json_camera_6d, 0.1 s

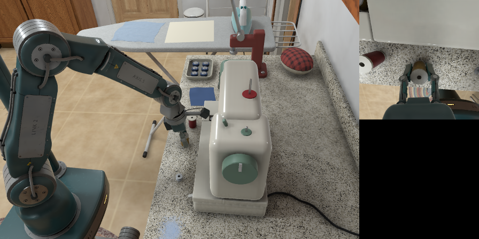R 20 68 1000, 29 72 63, -1 66 -75, 28. Camera 736, -8 -75 -66
{"arm": {"position": [0.020, 0.068, 1.000], "rotation": [0.958, -0.211, -0.195, -0.008, 0.660, -0.751], "gripper": 0.028}}

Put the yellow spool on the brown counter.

{"arm": {"position": [0.020, 0.068, 1.000], "rotation": [0.958, -0.210, -0.195, -0.008, 0.661, -0.751], "gripper": 0.056}}
